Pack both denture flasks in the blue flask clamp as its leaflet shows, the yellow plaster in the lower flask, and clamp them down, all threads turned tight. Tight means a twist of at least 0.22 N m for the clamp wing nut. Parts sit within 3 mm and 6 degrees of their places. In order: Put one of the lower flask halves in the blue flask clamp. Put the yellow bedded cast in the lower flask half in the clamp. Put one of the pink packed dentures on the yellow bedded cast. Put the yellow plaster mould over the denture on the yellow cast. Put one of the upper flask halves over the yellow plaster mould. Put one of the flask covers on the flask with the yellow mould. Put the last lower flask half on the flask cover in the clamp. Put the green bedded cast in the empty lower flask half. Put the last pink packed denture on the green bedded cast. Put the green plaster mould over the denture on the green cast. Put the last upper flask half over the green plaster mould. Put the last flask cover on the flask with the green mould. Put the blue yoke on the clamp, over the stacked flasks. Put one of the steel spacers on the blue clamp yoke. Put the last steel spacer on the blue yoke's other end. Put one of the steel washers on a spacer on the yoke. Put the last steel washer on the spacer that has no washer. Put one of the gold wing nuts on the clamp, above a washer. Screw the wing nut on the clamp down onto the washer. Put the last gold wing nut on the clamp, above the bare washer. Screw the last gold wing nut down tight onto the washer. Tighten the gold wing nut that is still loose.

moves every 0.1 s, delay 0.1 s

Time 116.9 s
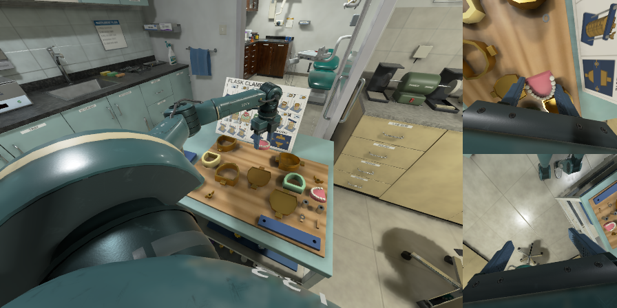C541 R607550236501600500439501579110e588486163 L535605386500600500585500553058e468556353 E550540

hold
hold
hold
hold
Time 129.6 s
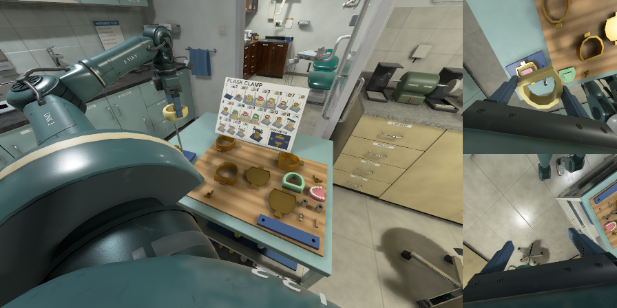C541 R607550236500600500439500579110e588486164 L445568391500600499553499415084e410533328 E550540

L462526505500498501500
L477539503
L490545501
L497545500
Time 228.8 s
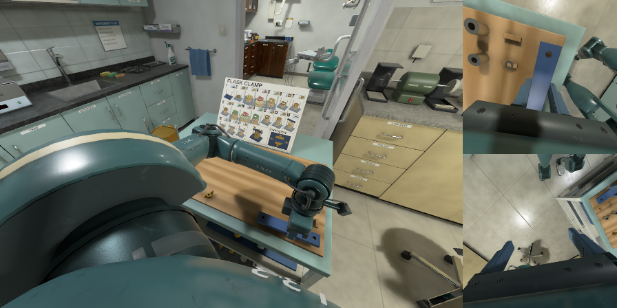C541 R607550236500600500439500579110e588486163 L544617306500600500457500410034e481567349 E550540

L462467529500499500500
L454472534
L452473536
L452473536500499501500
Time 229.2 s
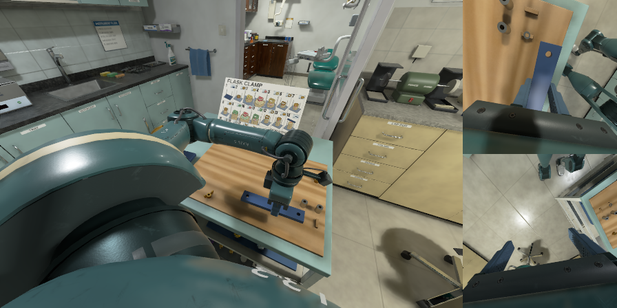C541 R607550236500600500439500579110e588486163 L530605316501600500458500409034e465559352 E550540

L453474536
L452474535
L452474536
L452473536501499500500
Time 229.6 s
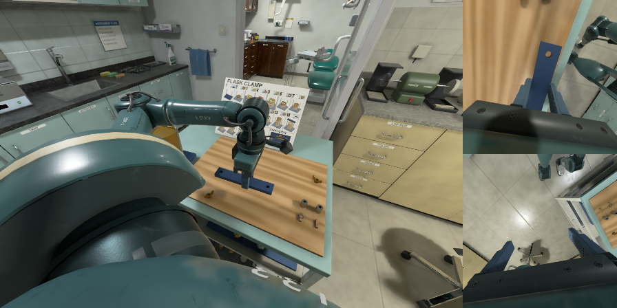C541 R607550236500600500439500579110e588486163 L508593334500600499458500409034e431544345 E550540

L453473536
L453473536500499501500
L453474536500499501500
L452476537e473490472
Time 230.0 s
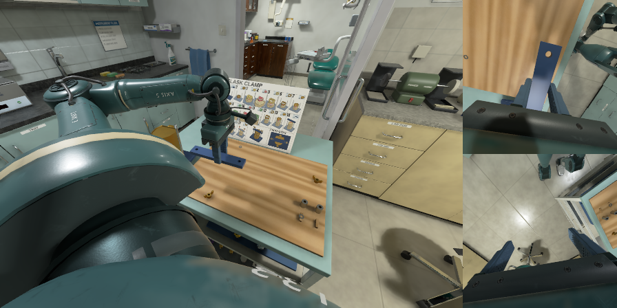C541 R607550236500600500439500579110e588486163 L491584347500600499459500409034e417536336 E550540

L451479536501499501500
L451482537
L450485538500499501500
L449489538
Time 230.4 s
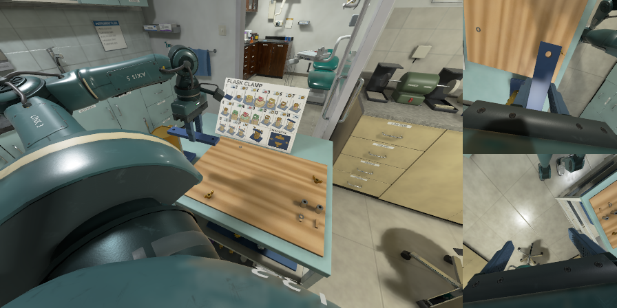C541 R607550236500600500439501579110e588486163 L468574365500600499460500408034e406531323 E550540

L449492539501499501500
L449493539501498501500e498500497
L450495538e502501503
L460502531e503503505
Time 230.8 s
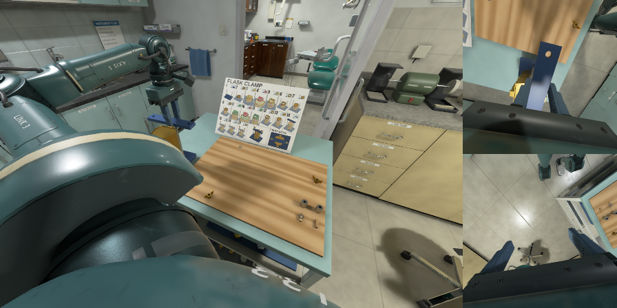C541 R607550236500600500439500579110e588486163 L449571380500600499462500408034e404530321 E550540

L470508522
L485508512
L495506504
L501503501
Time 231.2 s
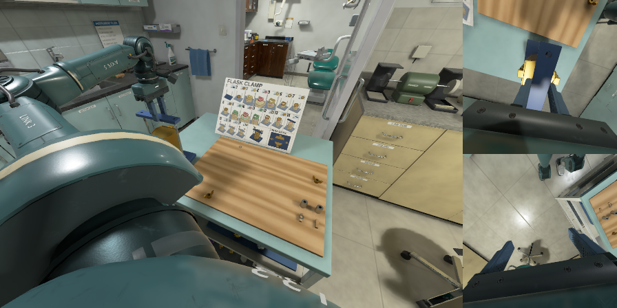C541 R607550236500600500439501579110e589486163 L436574390500600499462499407034e405531322 E550540

hold
hold
hold
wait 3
L500499499
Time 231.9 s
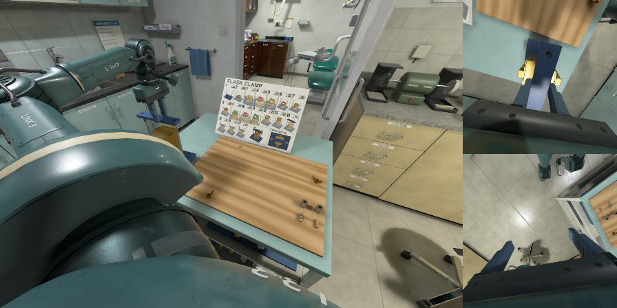C541 R607550236500600500439501579110e588486163 L436575390500600499462499407034e405531323 E550540

L501502498501499501500
L501504498
L500504499
L499503500
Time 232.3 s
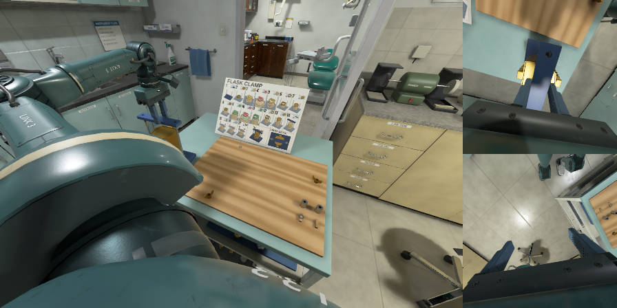C541 R607550236500600500439501579110e588486163 L436577390499600500463500407034e405531322 E550540

L500504500
L500504499
L500504499
L500503500
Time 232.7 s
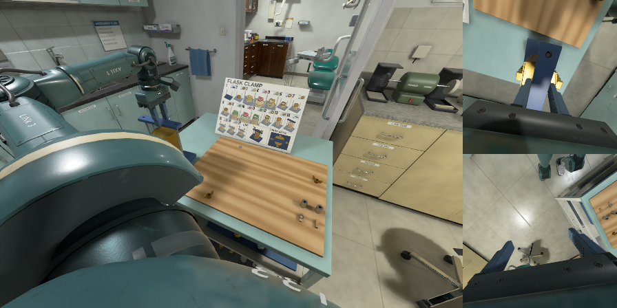C541 R607550236500600500439501579110e588486163 L436579390499600500463500407034e405531322 E550540

L500504500
L500504500
L500504499
L500504499
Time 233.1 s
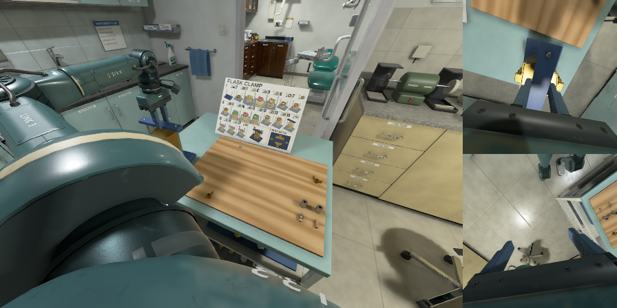C541 R607550236500600500439501579110e588486163 L436582390499600500463500407034e405531322 E550540

L500504500
L500504500
L500504500
L500503499
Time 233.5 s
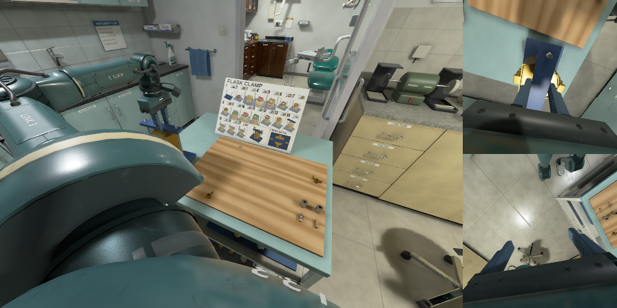C541 R607550236500600500439501579110e588486163 L436585390499600500463500407034e405531321 E550540

L500503499
L500504500
L500504500
L500504500
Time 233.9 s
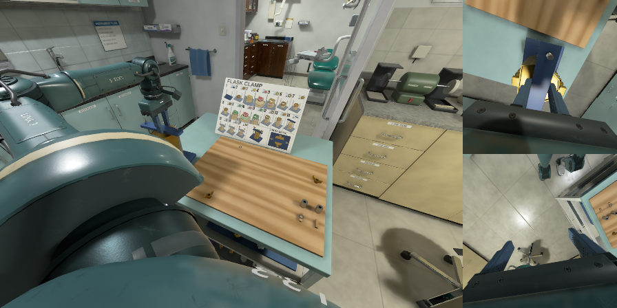C541 R607550236500600500439501579110e588486163 L436587390499600500463500407034e405531321 E550540

L500504499
L500504499
L500502500
L500501500
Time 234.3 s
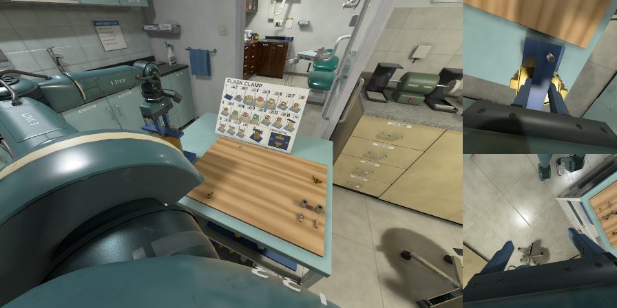C541 R607550236500600500439501579110e588486163 L436589390499600500463500407034e405531321 E550540

hold
hold
L500498500
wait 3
L500500500500500500512
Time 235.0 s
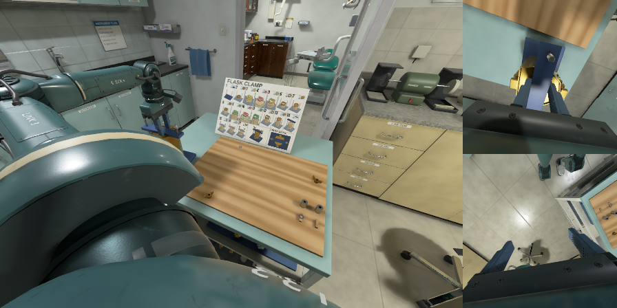C541 R607550236500600500439501579110e588486163 L436589390499600500463500407034e405531322 E550540

hold
hold
hold
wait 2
L500492500
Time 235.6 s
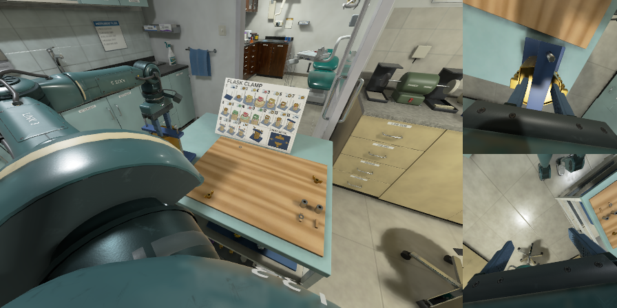C541 R607550236500600500439501579110e588486163 L436589390499600500463500407046e405531322 E550540

L501483499
L508470496
L517464492
L533478485500501500500
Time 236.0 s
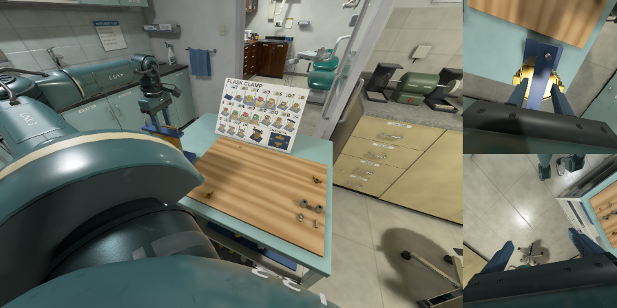C541 R607550236500600500439501579110e589486163 L438580389499600500463500407046e405530322 E550540

L548500478
L555513474500501500500e506507510
L555516474499501499500
L555515474499502499500
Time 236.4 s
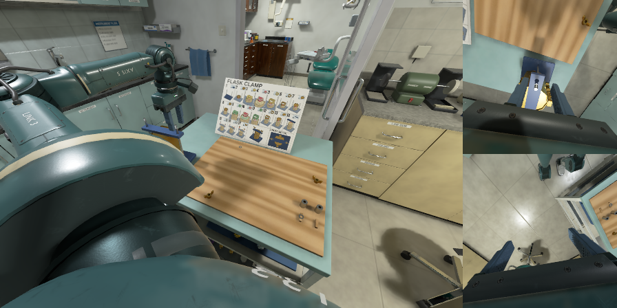C541 R607551236500600500439501579110e588486164 L458580379499600501462500408046e407532325 E550540

L555515474
L555515474
L555515474500501499500
L555515475
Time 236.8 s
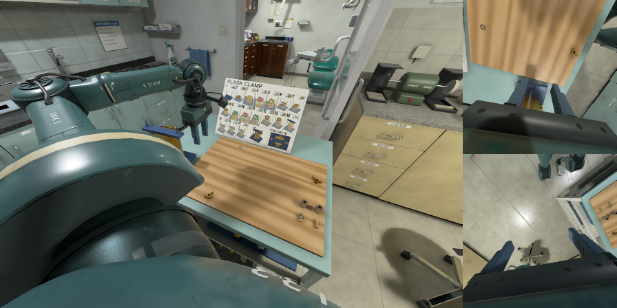C541 R607551236500600500439501579110e588486164 L481586368499600500460500408046e416536335 E550540

L555515475500501500500
L555515474499502500500
L554515474
L555514474500501499500
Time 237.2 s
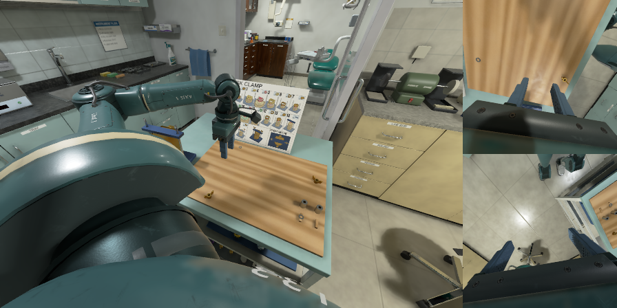C541 R607551236500600500439501579110e588486164 L504593356499600500458500409046e433545346 E550540

L555514475
L555515475500501499500e554520515
L555515475e556517511
L554514475500502500500e556514507
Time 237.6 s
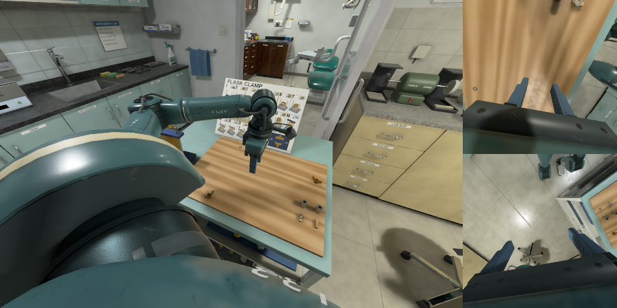C541 R607551236501600500439501579110e588486163 L527599345500600500457500410046e456554353 E550540

L554514475e557514502
L555514474e559516496
L555515474500501499500e556513492
L555515474e556512487
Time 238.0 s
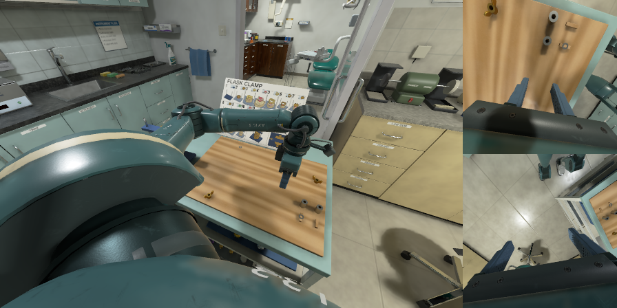C541 R607550236500600500439501579110e588486163 L550605334499600500456500410046e481559351 E550540

L553514476500501499500e552509484
L545516479
L534517485500501499500
L519515492
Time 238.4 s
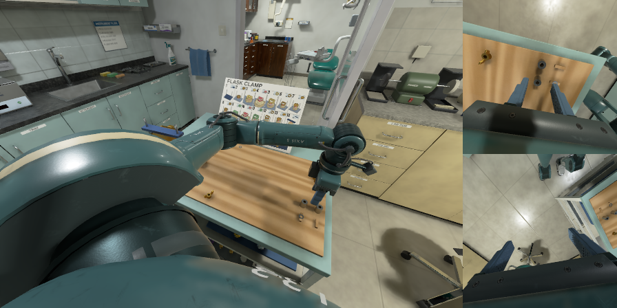C541 R607550236500600500439501579110e588486164 L569610325499600500455500411046e497562345 E550540

L507510498
L501505500
hold
hold
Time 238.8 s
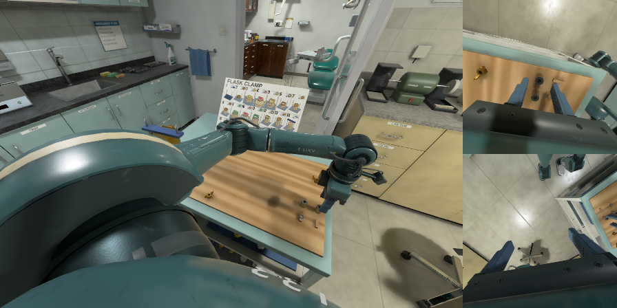C541 R607550236500600500439501579110e588486163 L574615322500600500454500411046e502564342 E550540

hold
hold
L499502501500500500486
L499505502
L499510502
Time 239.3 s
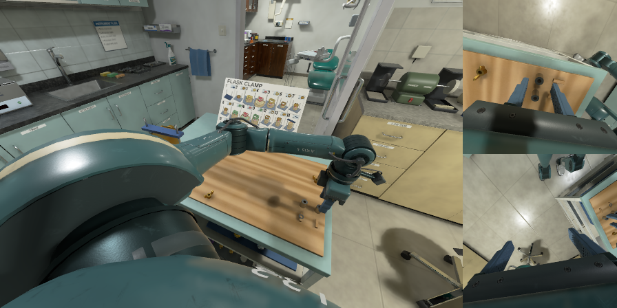C541 R607550236500600500439500579110e588486164 L574616323500600500454500411037e501564343 E550540

L499514501
L499516500
L500515500
L500511500
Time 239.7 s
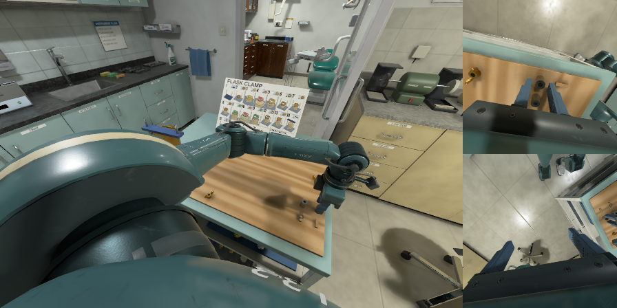C541 R607550236500600500439500579110e588486163 L573622323500600500454500411032e501567342 E550540

L500506500
L500503500
hold
hold
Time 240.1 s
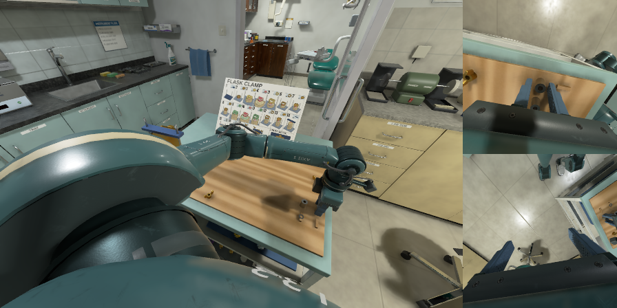C541 R607550236500600500439500579110e588486163 L574624323500600500454500411032e501568342 E550540

hold
L500500500500500500482
hold
hold
hold
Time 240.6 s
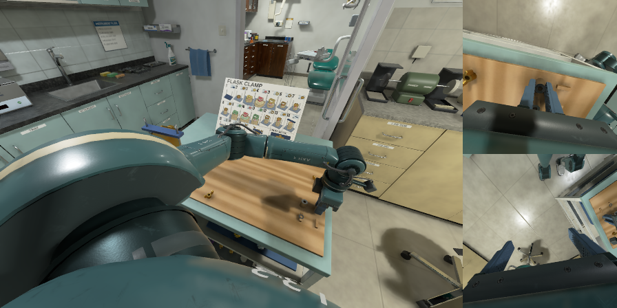C541 R607550236500600500439500579110e588486163 L574624323500600500454500411019e501568342 E550540

hold
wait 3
L500493500
L499485500
L496473502
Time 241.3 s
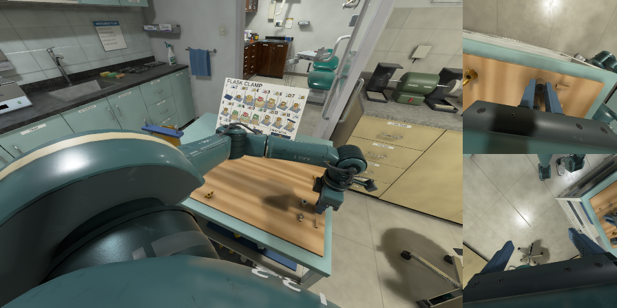C541 R607550236500600500439501579110e588486163 L573621323500600500454500411019e501566342 E550540

L489465505
L472466513
L456474520
L448480524500499501500
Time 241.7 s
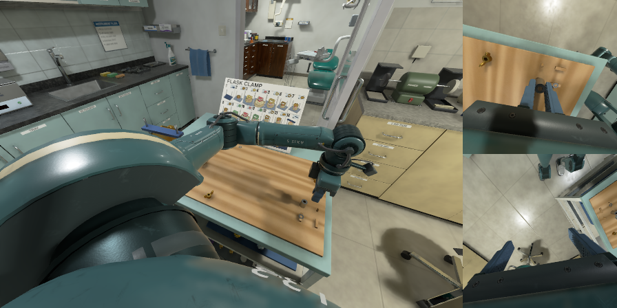C541 R607550236500600500439500579110e588486164 L565609327501600500454501411019e495562346 E550540

L446483524500498501500
L445483524
L445483525
L445483525
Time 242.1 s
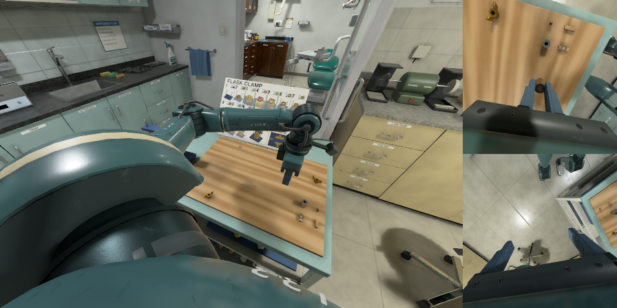C541 R607550236500600500439500579110e588486163 L540600339500600501456501410019e467555353 E550540

L445483525500499500500
L445482524
L446482524500499501500
L446482525500499501500
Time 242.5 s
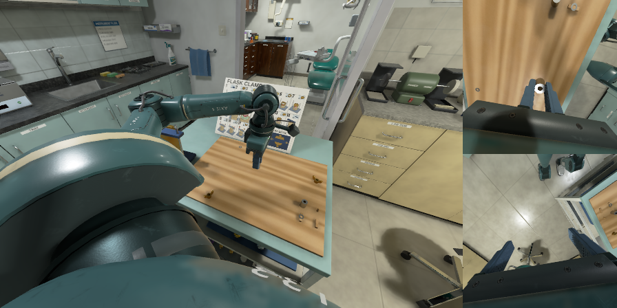C541 R607550236500600500439500579110e588486163 L520593348501600501457501410019e448550352 E550540

L446483525500499501500
L446483525
L446482524500499501500
L446482524500498500500
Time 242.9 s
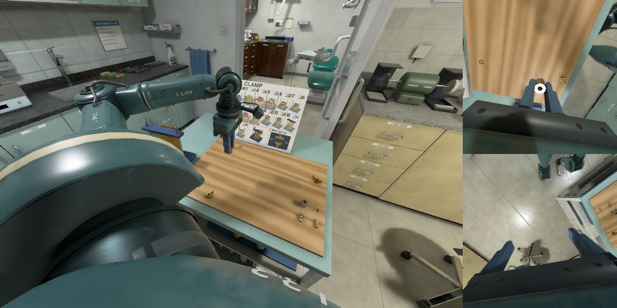C541 R607550236500600500439500579110e588486163 L494585361500600500458500409019e422539340 E550540

L446482525
L446482525500499500500
L446483525500499501500e479493477
L446482525
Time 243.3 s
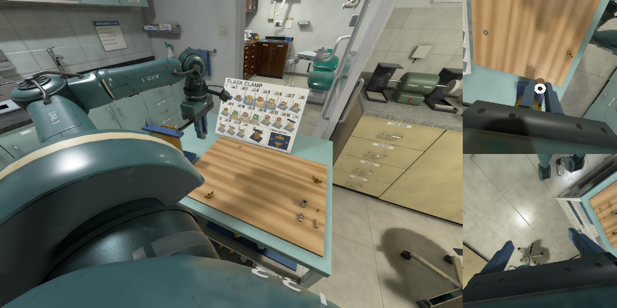C541 R607550236500600500439500579110e588486163 L471578372500600500460500408019e410533329 E550540

L446482525500499501500
L446484524
L445485525501499501500
L445487525501499501500
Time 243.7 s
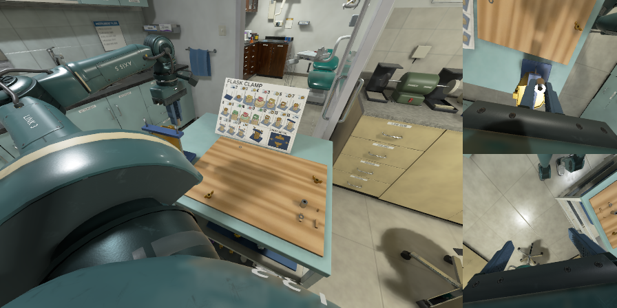C541 R607550236500600500439500579110e588486163 L448571382500600500461500408019e405531323 E550540

L445488525
L445490526500499500500
L446493525500498501500
L455499521
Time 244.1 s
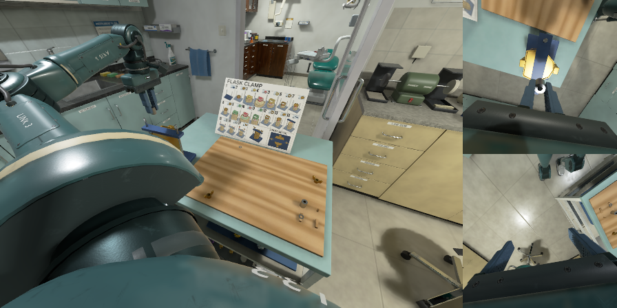C541 R607550236500600500439500579110e588486163 L425566393501600500463500407019e406530323 E550540

L467505516
L482507509
L494507504
L500504501
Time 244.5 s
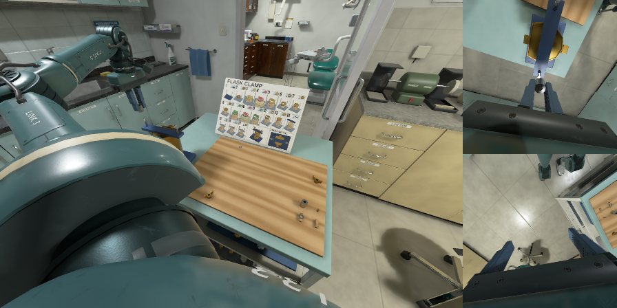C541 R607550236500600500439500579110e588486163 L415569398500600500463500407019e407530325 E550540

hold
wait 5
L500501500
L500504501
L500506501
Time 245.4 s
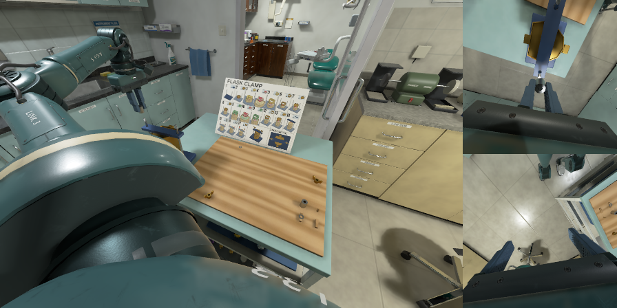C541 R607550236500600500439501579110e588486163 L415569398499600500463500407019e407530325 E550540

L500506501
L500505500
L500505500
L500505500
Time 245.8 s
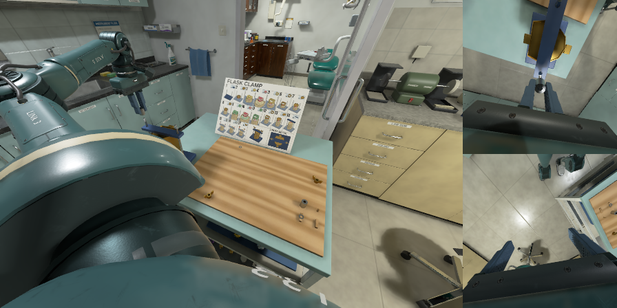C541 R607550236500600500439501579110e588486163 L415572398499600500463500407019e407530325 E550540

L500506500
L500506500
L500506500
L500505500
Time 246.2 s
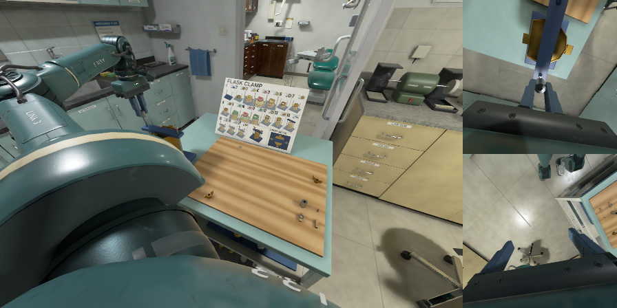C541 R607550236500600500439501579110e588486163 L415574398499600500463500407019e407530324 E550540

L500505500
L500505500
L500506500
L500506500
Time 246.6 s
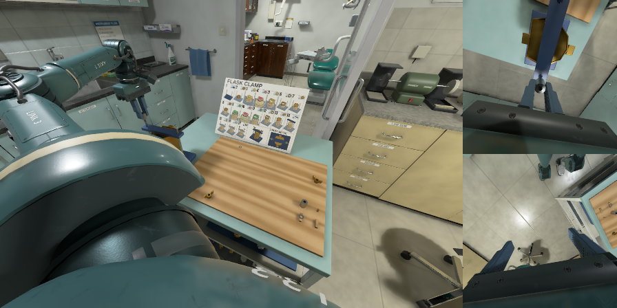C541 R607550236500600500439501579110e588486163 L416577398499600500463500407019e407530324 E550540

L500506500
L500505500
L500505500
L500506500
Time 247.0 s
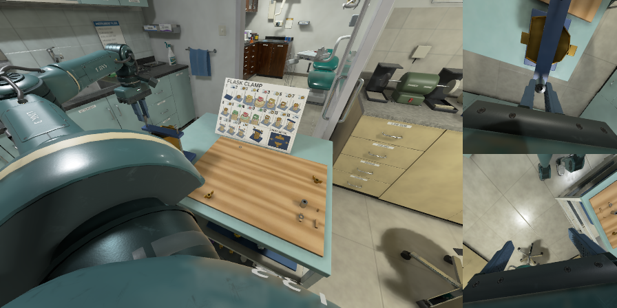C541 R607550236500600500439500579110e588486163 L415579398499600500463500407019e406530324 E550540

L500507500
L500499500
hold
hold
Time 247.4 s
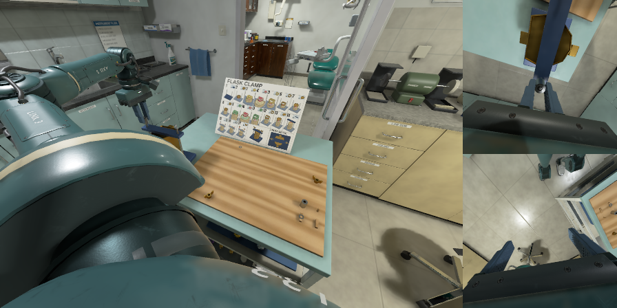C541 R607550236500600500439501579110e589486163 L416580398499600500463500407019e406530324 E550540

hold
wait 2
L500500500
L500502500
L500503500
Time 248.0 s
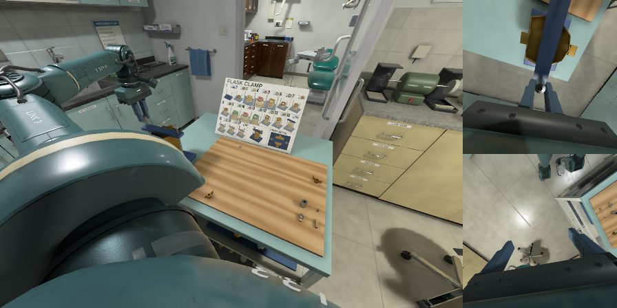C541 R607550236500600500439500579110e588486164 L415579398499600500463500407019e406530324 E550540

L500503500
L500503500
L500503500
L500503500
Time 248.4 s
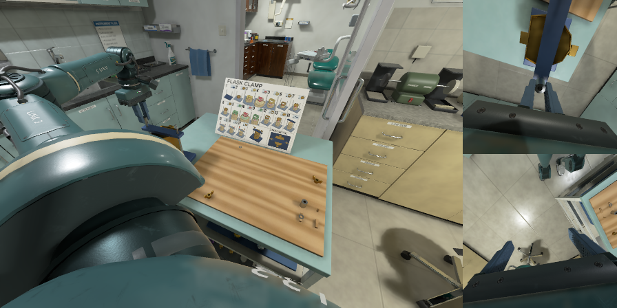C541 R607550236500600500439501579110e588486163 L415581398499600500463500407019e406530324 E550540

L500503500
L500503500
L500503500
L500503500
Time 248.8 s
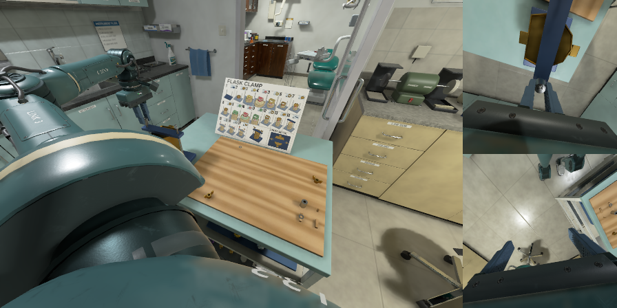C541 R607550236500600500439501579110e588486163 L415582398499600500463500407019e406530324 E550540

L500503500
L500503500
L500503500
L500503500
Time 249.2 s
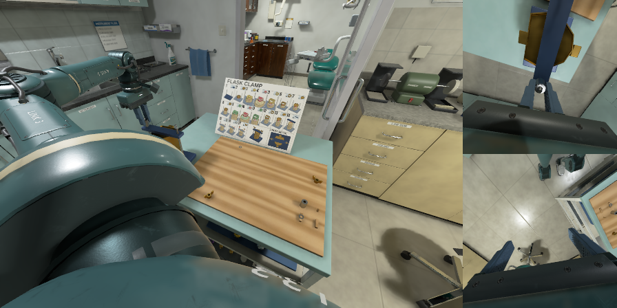C541 R607550236500600500439501579110e588486163 L415584398499600500463500407019e406531324 E550540

L500503500
L500503500
L500503500
L500504500
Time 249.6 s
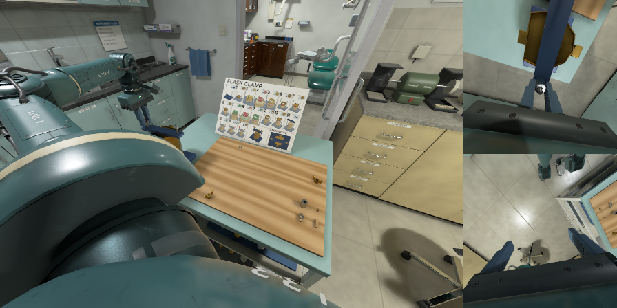C541 R607550236500600500439500579110e588486164 L415585398499600500463500407019e406531324 E550540

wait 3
L500503500
L500503501
L501503501
L501504500500500500500
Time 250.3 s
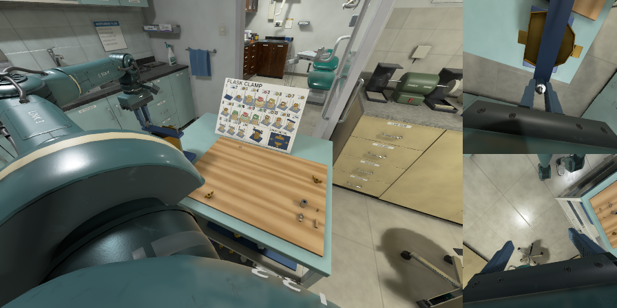C540 R607550236500600500439500579110e588486164 L415585398500600500463500407019e406531324 E550540

L501503499
hold
L500504499
hold
L499503500
hold
